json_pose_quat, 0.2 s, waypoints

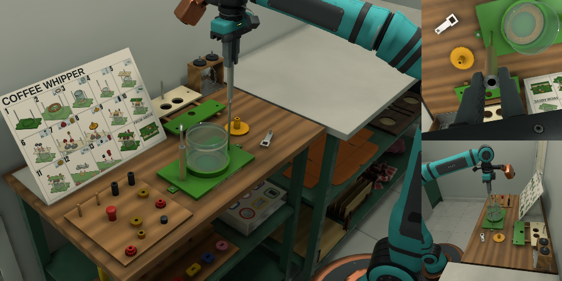R 542 242 305, 0 0 -100, -21 98 0, 17. Base. Camera -349 951 847, 66 -48 -58, -58 -81 0
{"arm": {"position": [0.542, 0.242, 0.305], "rotation": [0.002, 0.103, -0.995, 0.000], "gripper": 0.017}, "base": [0.000, 0.000, 0.000]}

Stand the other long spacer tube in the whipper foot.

{"arm": {"position": [0.542, 0.242, 0.276], "rotation": [0.001, 0.103, -0.995, 0.000], "gripper": 0.009}}
